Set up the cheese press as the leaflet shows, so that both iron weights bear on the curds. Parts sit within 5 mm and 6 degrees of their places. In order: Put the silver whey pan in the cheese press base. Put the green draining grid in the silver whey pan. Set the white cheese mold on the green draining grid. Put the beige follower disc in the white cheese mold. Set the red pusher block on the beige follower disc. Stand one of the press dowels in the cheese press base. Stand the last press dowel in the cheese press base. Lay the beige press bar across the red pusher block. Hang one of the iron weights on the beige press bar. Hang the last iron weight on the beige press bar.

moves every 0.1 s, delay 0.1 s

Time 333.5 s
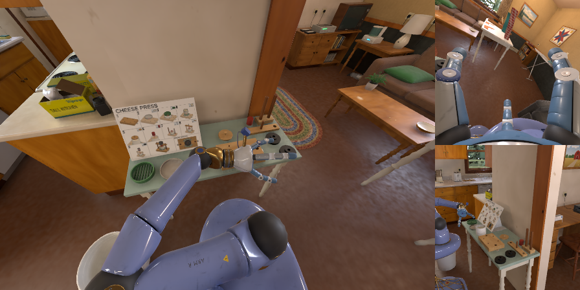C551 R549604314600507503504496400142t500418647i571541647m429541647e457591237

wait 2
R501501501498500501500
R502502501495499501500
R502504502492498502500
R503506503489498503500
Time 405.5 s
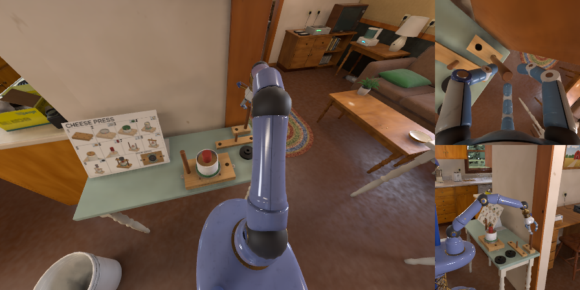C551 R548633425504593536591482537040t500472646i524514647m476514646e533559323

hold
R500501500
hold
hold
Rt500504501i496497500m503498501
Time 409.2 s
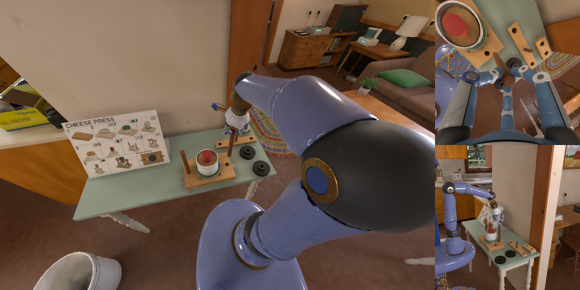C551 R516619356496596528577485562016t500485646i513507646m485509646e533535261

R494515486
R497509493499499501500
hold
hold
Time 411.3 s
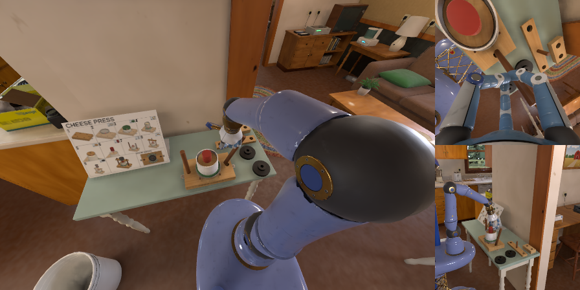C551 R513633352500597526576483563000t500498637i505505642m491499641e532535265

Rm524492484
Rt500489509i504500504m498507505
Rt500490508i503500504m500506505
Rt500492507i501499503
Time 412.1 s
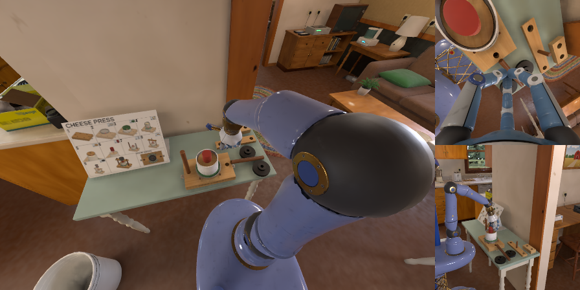C551 R513634352500597526576483563001t500491647i507504647m493504647e532535266

Rt500504498i495497497m505497497
R501502501499497500500t500496499i502501498m498501498
R503504501498494499500t500483500i513508499m486508499
R506506503497490499500t500479500i520512500m480512500
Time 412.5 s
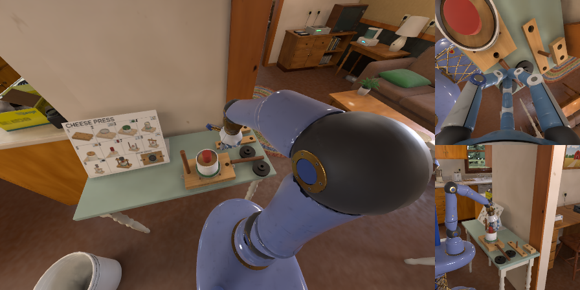C551 R513634352499597525574484566002t500490647i507504647m492504646e532535267

R508508503497486498500t500481499i519511500m482511500
R509510504496483498500t500490499
R509511504496482499500m495503500
R509511504496482499500i502501500
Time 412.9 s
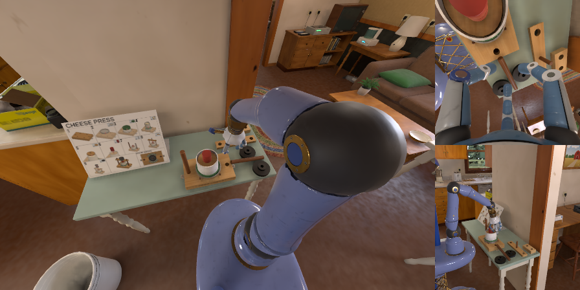C551 R517639354495598518555487583047t500469646i527516646m473516646e531535273

R509511504496482499500
R509511504496482499500
R509512505496482500500
R509512504497482501500
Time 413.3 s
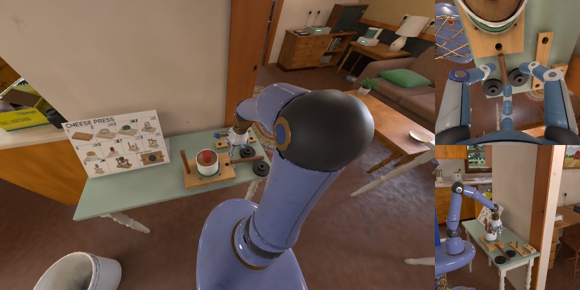C551 R521643355492599511530492595048t500468646i528516646m473516647e530536280

R509513504497482501500
R509514504497481501500
R509516504497481501500
R510517504497482501500
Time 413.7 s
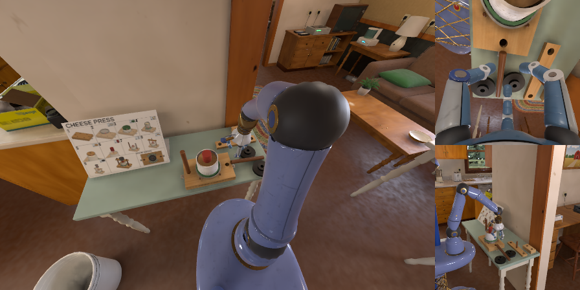C551 R524650357487599503503497600048t500468646i528516646m473516647e531539289

R509518504498482501500
R508520504498483502500
R508520504498485502500
R506517503499489502500
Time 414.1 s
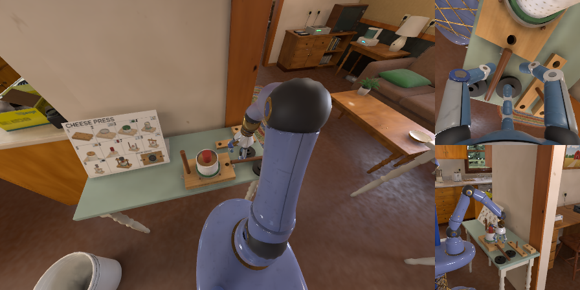C551 R528658358484599496478500598048t500468646i528516646m473516647e533542299

R504511501500493501500
R501505500500496501500
R500502500500499500500
hold
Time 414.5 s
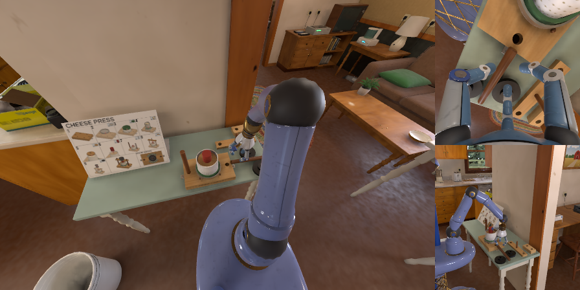C551 R529661358483598495471500596048t500468646i528516646m473516647e534544302

hold
hold
R500500500
R499506500500500501500
R499513500
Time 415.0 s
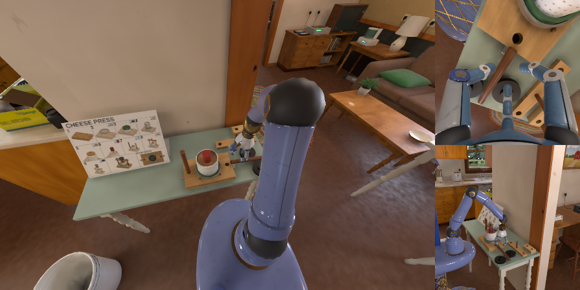C551 R529661359483598495472500596048t500468646i528516646m473516647e534544303

R499521500
R499525499
R500521500
R500513500
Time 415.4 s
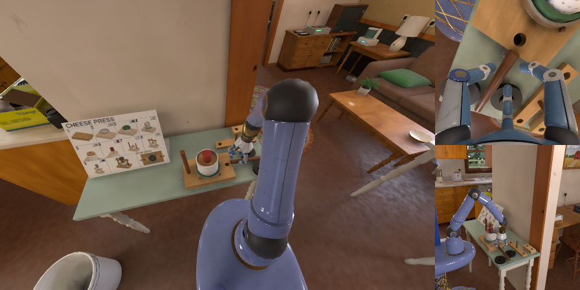C551 R528671358483598495472500596048t500468646i528516646m473516647e534548308

R500506499
hold
hold
hold
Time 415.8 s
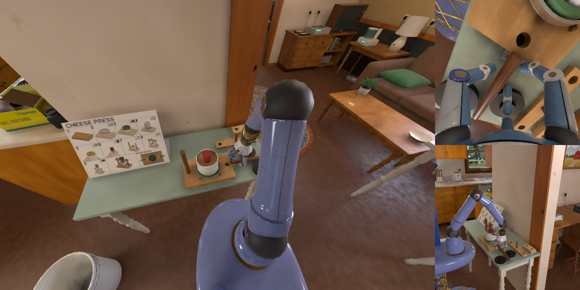C551 R528673358483598495472500596048t500468646i528516646m473516647e534548309

hold
hold
R499500500
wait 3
Rt500505500i496498500m504497500
hold
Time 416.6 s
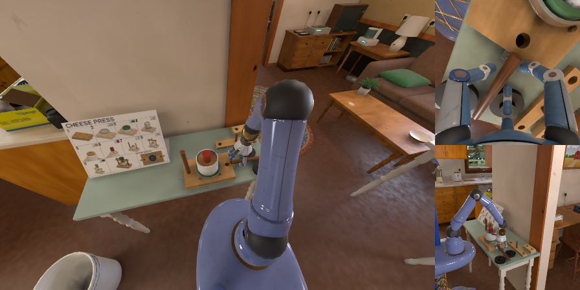C551 R528673358483598495472500596046t500469646i527516646m473516647e534548309

Ri496498500m504497500
Rt500505500i496498500m505498500
Ri496498500m505498500
Rt500504500i496498500m505498500
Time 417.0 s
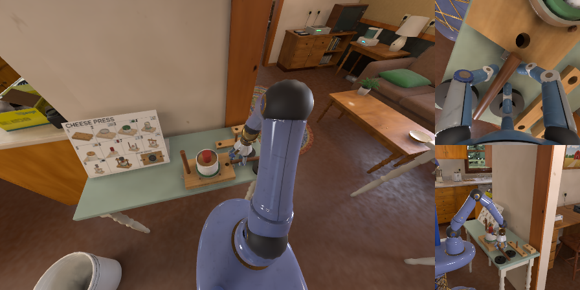C551 R528673358483598495472500596034t500476646i522513646m479513647e534548309

Rt500505500i496498500m504497500
Rt500499500i496497500m504497500
Rt500499500i496497500m500499500
Ri496497500
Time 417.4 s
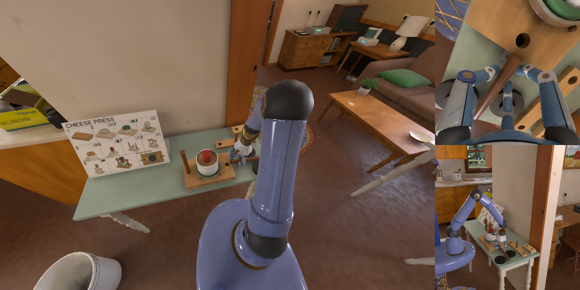C551 R528673358483598495472500596029t500475647i518511647m482511647e534548309

Ri496497500
Ri495497500
Ri495496500
Ri495496499
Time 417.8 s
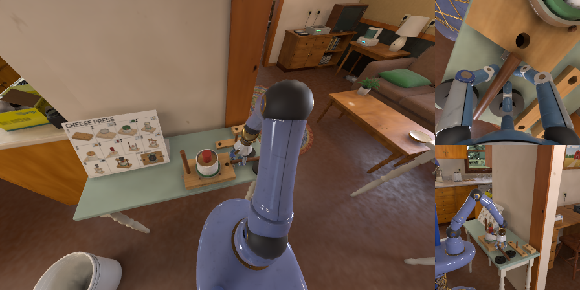C551 R528673358483598495472500596027t500475647i515510647m481511647e534548309

Ri494495499
Ri494495499
Ri494496499
Ri494495499
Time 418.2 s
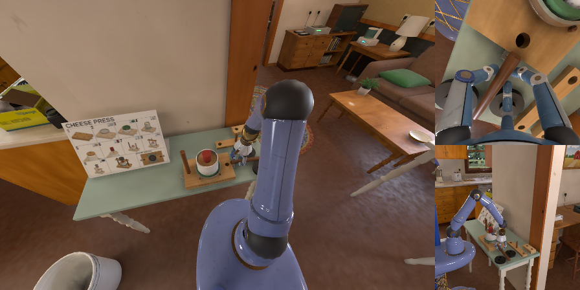C551 R528673358483598495472500596025t500474647i511507648m481511647e534548309

Ri494495498
Rt500512495i487491491m513493494
Rt500522490i477485481m524486485
Rt500528485i472482472m531482477
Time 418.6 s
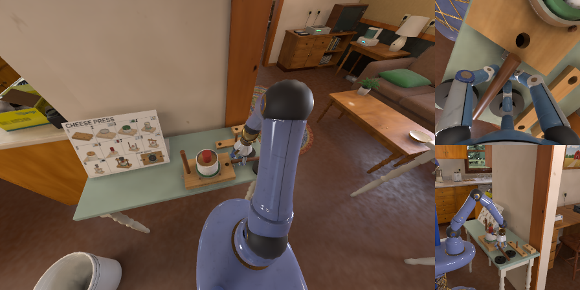C551 R528673358483598495472500596010t500480645i501502644m487508644e534548309

R500497500t500518490i479488480m523487482
R500492500t500516491i482492485m521486484
R500483500500500501500t500512494i494497497m514488488
R499474500499500502500t500510495i501501505m510489491
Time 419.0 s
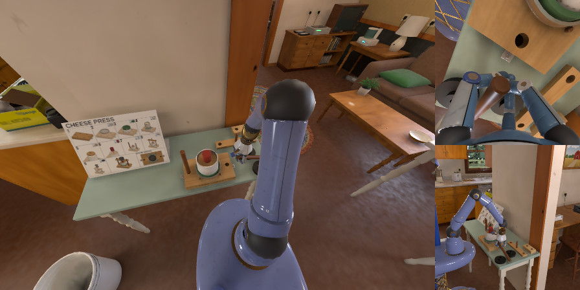C551 R528671358483598495472500596008t500494639i480488624m504504636e534548308

R495468498499500506500t500511494i501501505m509488492
R490467496498501512500t500513494i500501504m508487493
R487469495498501516500t500515494i499502502m509486493
R487473496497501518500t500516494i500503502m508486494
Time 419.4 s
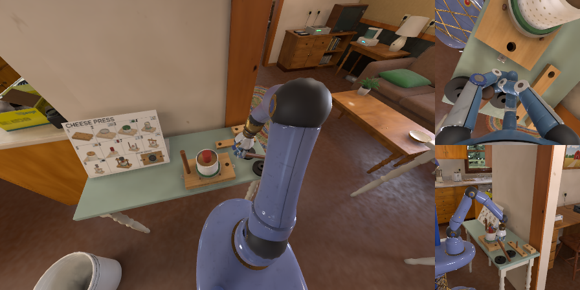C551 R524656357468595494473497596011t500500639i479485626m514501632e537543300

R488476496497501519500t500493507i525517521m482501515
R490479496497501519500t500492507
R494487498498501513500
hold
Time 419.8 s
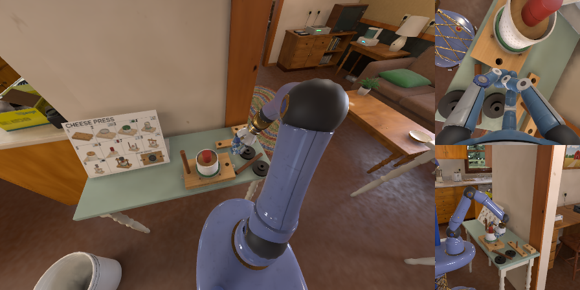C551 R519647355448585492475494597003t500493647i488491636m504505644e540542298

hold
R500500500500500500500t500502499
hold
Rt500504498i513506509m501494498
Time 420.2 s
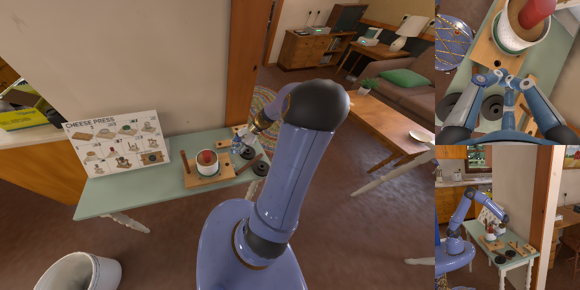C551 R519647356446584491476494597003t500492648i489495637m497507648e541543298

Rt500506497i510504507m504492496
Rt500505497i512505508m502494497
hold
Ri512505508m503493498
Rt500506497i511504507m504493497
hold
Rt500505498i511505508m503493497
hold
hold
hold
Ri512505508
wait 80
R503502499502498497500t500504498m502495498
R506504498503496494500t500495499i520510510m494500499
R509508496505493491500t500483500i531516510m482506500
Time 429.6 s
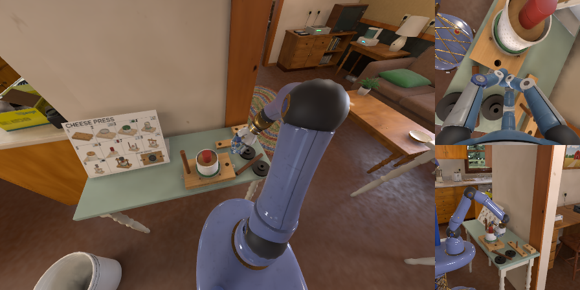C551 R520647355449585492474493596002t500492648i489496637m497507647e540542298

R512511495507491488500t500480499i535519509m477510499
R513512495507490485500t500483499i526515505m481507499
R514513495507490484500t500490499i516509501m488505499
R514516495506489484500
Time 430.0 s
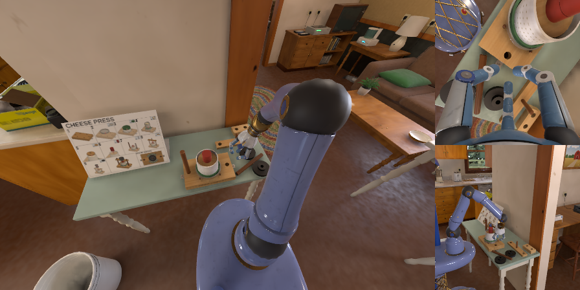C551 R524652354463593494462491592035t500473647i520512646m478515647e538541295

R514518494505488484500m498500500
R513522494505488484500
R513525495504489485500
R510523496503492488500
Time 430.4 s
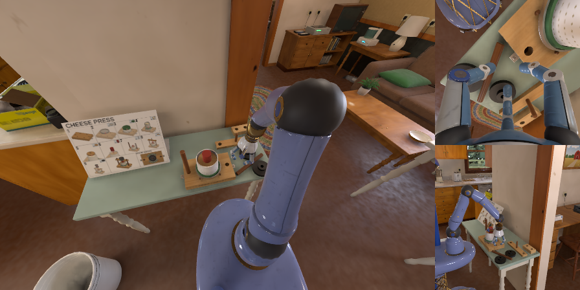C551 R531660351486599498445494583048t500468647i528516647m473516646e535541295

R507519497502494492500
R503510498501497496500
R501503499
R500500500500500499500
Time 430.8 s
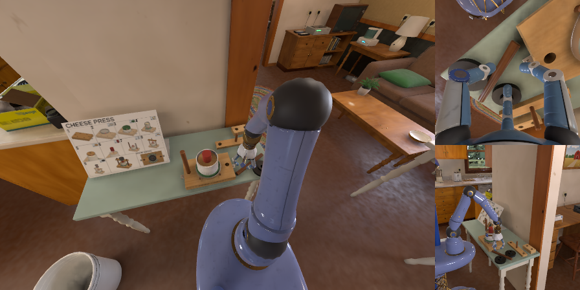C551 R535668350498600500437499578048t500468647i528516647m473516646e533542298

hold
hold
R501505500
R502510500
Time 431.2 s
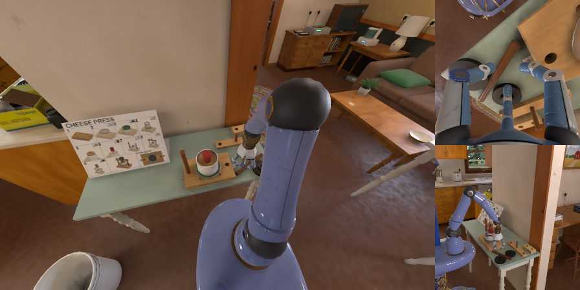C551 R535668350499600500437499578048t500468647i528516647m473516646e533542299

R502518500499501500500
R501522501
R501520501
R501515500
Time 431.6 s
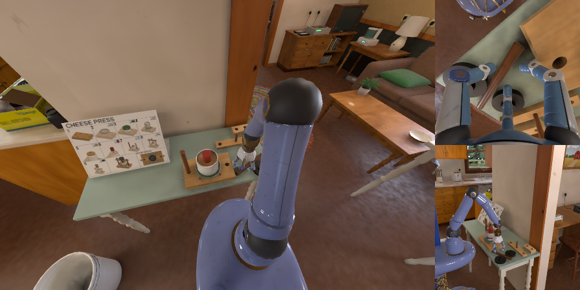C551 R535676350499600499438500578048t500468647i528516647m473516646e534546306

R500511499
R500507500
R500504500
hold
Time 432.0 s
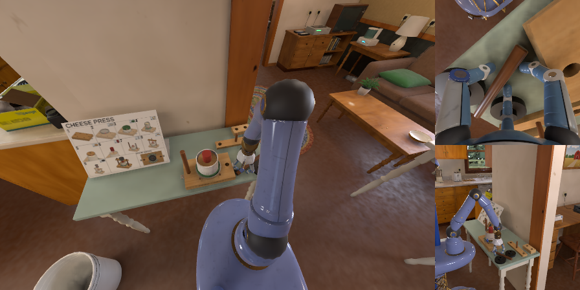C551 R536680350499600499438500578048t500468646i528516647m473516646e534548309

hold
Rt500504500i496498500m503498500
hold
Rt500505500m504498500
Rt500505500i496498500m503498500
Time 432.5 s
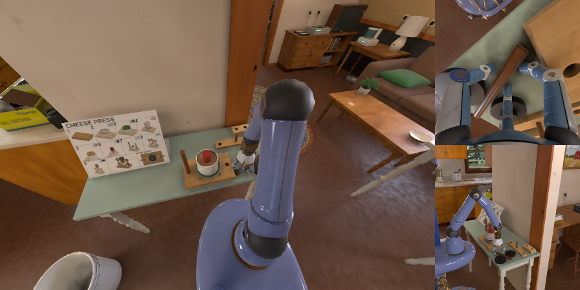C551 R536680350499600499438500578043t500470646i525515647m475515646e534548309

Rt500505500i496498500m503498500
Rt500505500i496497500m503498500
Rt500505500i496497500m503498500
Rt500505500i496497500m503498500
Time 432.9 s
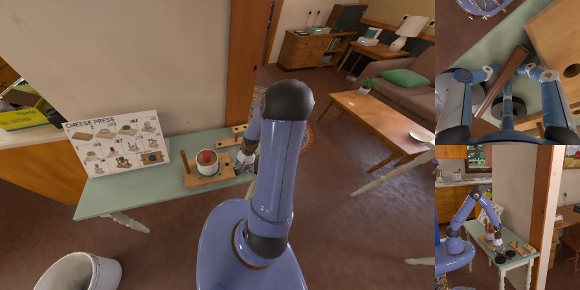C551 R536680350499600499438501578035t500474647i522513647m478513646e534548309

Rt500505500i496497500m503498500
Rt500506500i496497500m504498500
R499502501t500501500i500500499
Ri501500500m504497500
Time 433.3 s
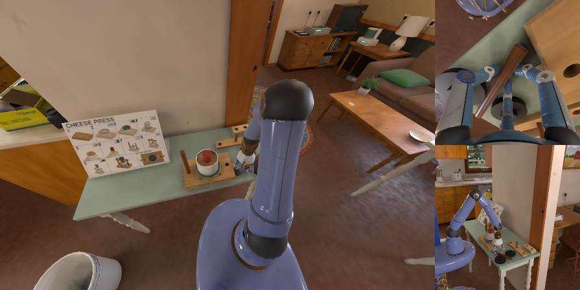C551 R536680350499600498438501578029t500476648i518510647m481512647e534548309

Rm504497500
Rt500501499m504497500
Rm505496500
hold
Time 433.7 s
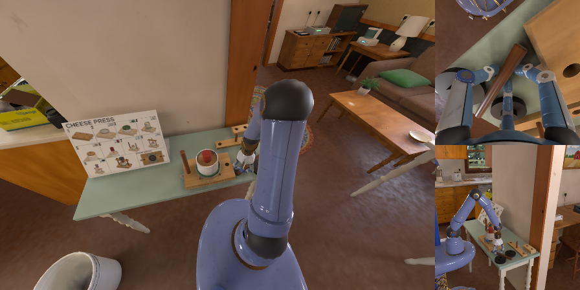C551 R536680350499600499438500578029t500474647i519511647m484510647e534548309

Rm505496500
Rm506496499
Rm506496499
Rm507496499
hold
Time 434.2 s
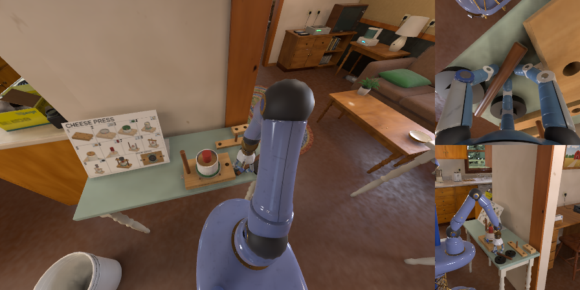C551 R536680351499600500438500578027t500474647i519511647m486508648e534547308

Rm507496499
Rt500502499m507495498
Rm507495498
Rm508495498
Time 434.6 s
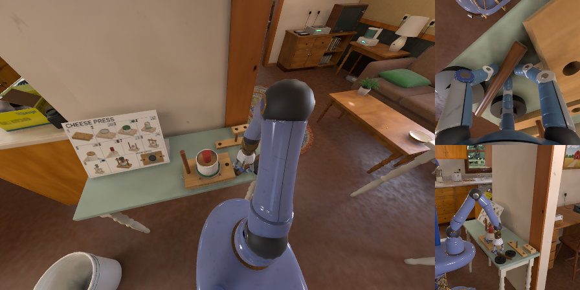C551 R536680351499600500438499578026t500473647i519511647m488508648e534547308

Rt500502500
Rt500502499i499500499m505496498
Rt500512496i486493494m514490491
Rt500522490i475486485m525484480
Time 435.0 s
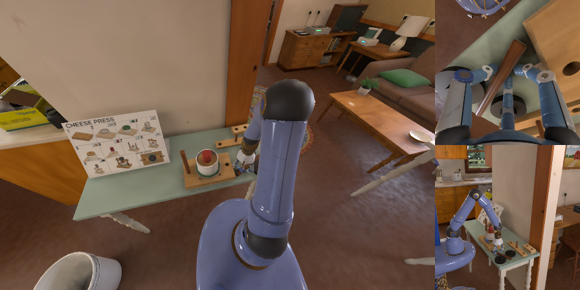C551 R536680351499600500438500578024t500472647i519510646m491507648e534547308

Rt500529485i470483478m530480471
Ri478487483m524481476
hold
Rm523481478
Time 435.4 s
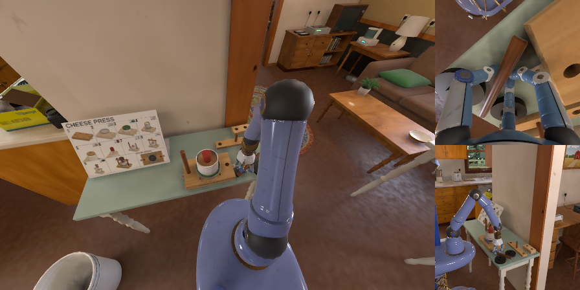C551 R536680350499600499438500578011t500475646i509505642m499506644e534548309

hold
hold
Rt500510502i512507504m494504500
Rm493504500
Ri512506504m492503500
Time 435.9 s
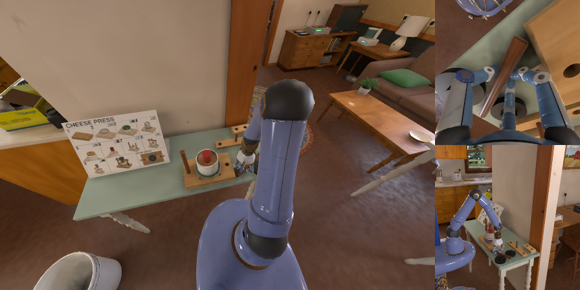C551 R536680350499600499438500578016t500477648i512508643m498509644e534548309

Ri514505503m490499500
Rt500508500i513506502m489497500
Ri507504501m488496499
Rt500508500i501501500m488497500
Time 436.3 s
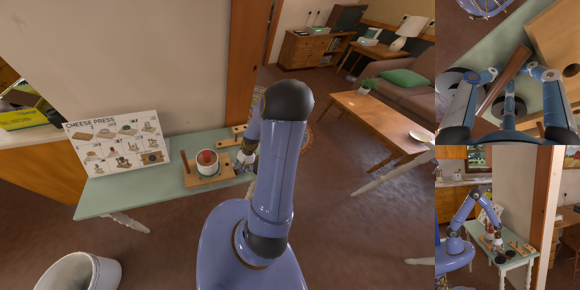C551 R536679350499600498438501578030t500481650i528515647m487512644e533547308

Ri497499499m487500501
Rt500508499m486507503
Rt500508500m486513504
Rt500507500m493517503
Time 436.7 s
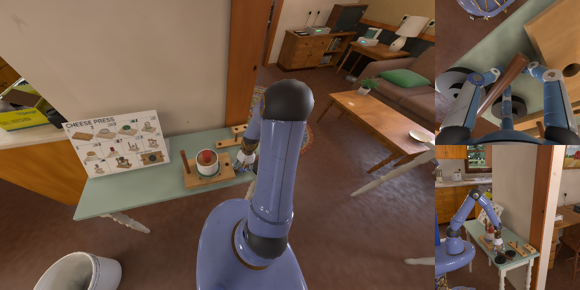C551 R536679350500600498438501578038t500485651i527515646m470517646e533547308

Rt500507499m502508501
Rt500507499m508498500
Rt500508499i499498501m508493499
Rt500508499m506493499
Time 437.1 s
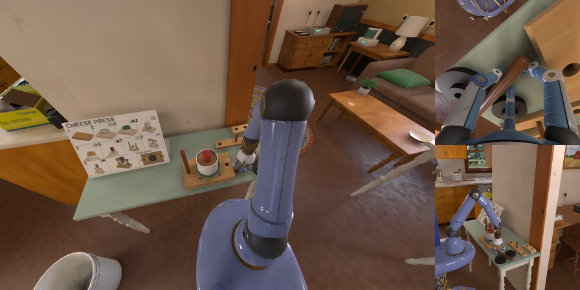C551 R536679350500600498438501578038t500486652i526516646m472524648e533547308

Ri499497501
R498505503
R498501503i499498499
R498497502t500507498i499498497
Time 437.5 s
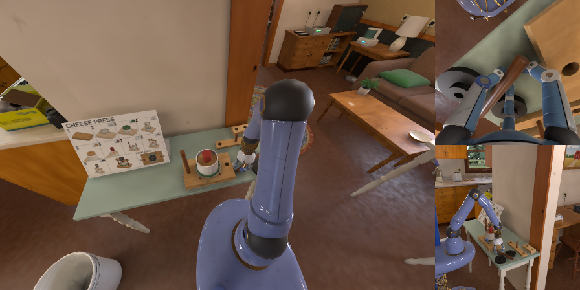C551 R536679350499600498438501578031t500489652i526515648m476519647e533547308

R499492500t500507499i500499497
R500488499t500507499i501498497
R500487500t500507498i502497498
R500488501t500507498i502496500
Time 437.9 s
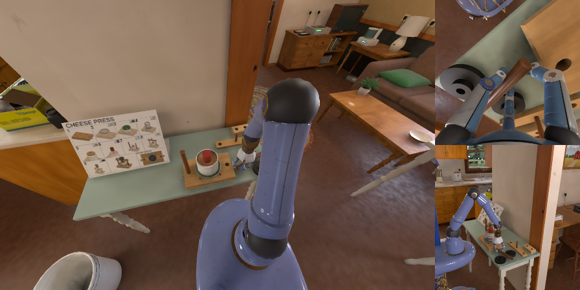C551 R536674350499600499438500578029t500493652i526515644m477520647e534545304

R500491500t500507498i502496502m501498499
R500495500t500507498i498496503m501496499
R500498500i495496502m501494498
hold
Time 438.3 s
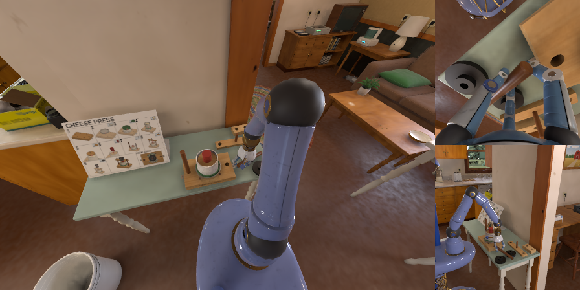C551 R536672350499600499438500578030t500495652i528514647m477521647e534544302

hold
R500498501499500501500
R501495502498501503500i500502498m501497501
R502491504496502506500t500508497i502504497m501496501
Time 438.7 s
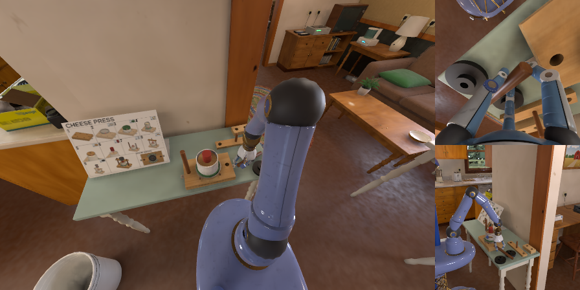C551 R536671351497600497438500578028t500495653i526514648m476521646e534544302

R502487506494504508500i504506497m501494501
R503483509493505511500t500507498i503503498m502491501
R504480512492506514500t500507497i501498499m503489499
R506479514491508516500i498493501m504489498
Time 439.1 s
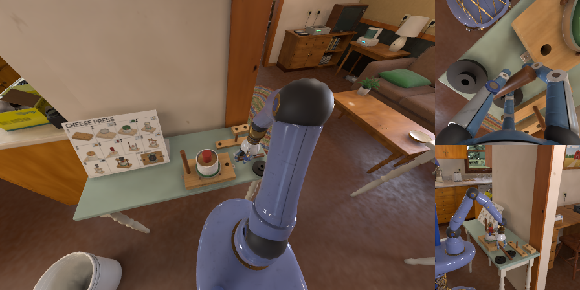C551 R536664354481598489444498583027t500500651i529520645m476516648e540545304

R507479515491508516500i497496502m501503498
R508480515492509516500m500510498
R509482516492510516500t500502499m499515497
R510484516493511515500m499507499
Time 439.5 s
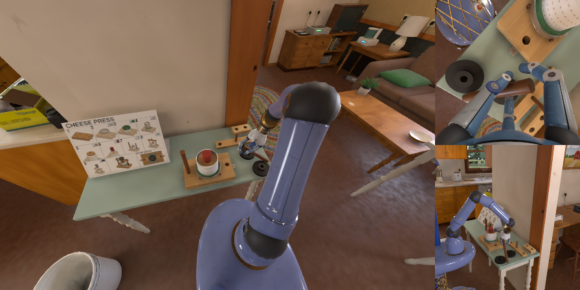C551 R538656359460590482454497589027t500504649i527516647m478520646e546548308

R511486516494512515500m499499501
R512487514495512515500m500494502
R513488514495512515500
R515488513496512515500m501493501
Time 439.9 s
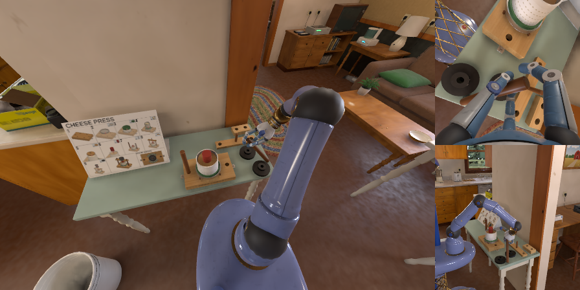C551 R543648367437576484472497596029t500505648i526516647m476521647e557556314

R516489511497513516500m501493500
R517491510498513516500m501495500
R517492510498513515500m501500499
R518493509498513514500m501503499
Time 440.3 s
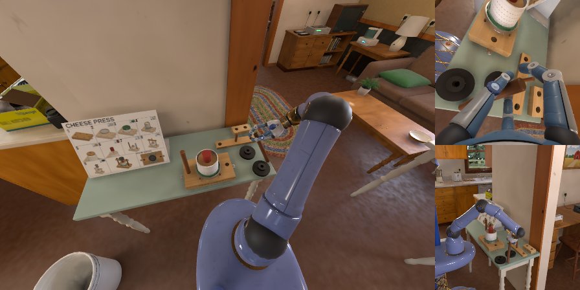C551 R549643372419559495491496600026t500505648i526516647m477515647e566562315

R518494507498512514500
R516496506498511513500m499502500
R513497505498509510500
R509498503498506507500
